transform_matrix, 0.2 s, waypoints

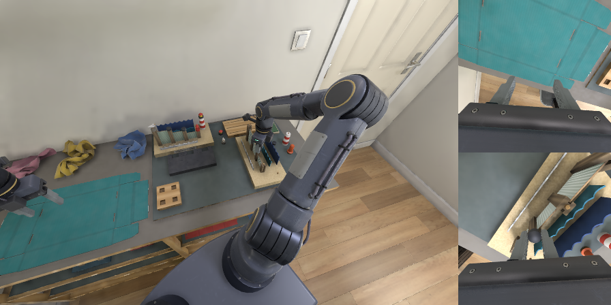R 377 -471 124, 0 0 -100, 38 -93 0, 23. L 544 300 217, 0 0 -100, -10 -99 0, 67. Base. Head -36 51. Camera 34 -45 747, 51 -37 -78, -59 -81 0
right matrix: 0.926 0.377 -0.001 0.377 0.377 -0.926 0.000 -0.471 -0.001 0.000 -1.000 0.124; gripper: 0.023
left matrix: 0.995 -0.104 -0.003 0.544 -0.104 -0.995 -0.004 0.300 -0.003 0.004 -1.000 0.217; gripper: 0.067
base: 0.000 0.000 0.000
head: -0.630 0.891

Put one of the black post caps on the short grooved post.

right matrix: 0.927 0.374 0.004 0.377 0.374 -0.927 0.000 -0.471 0.003 0.002 -1.000 0.124; gripper: 0.038
left matrix: 0.994 -0.107 0.003 0.544 -0.107 -0.994 -0.005 0.300 0.003 0.005 -1.000 0.217
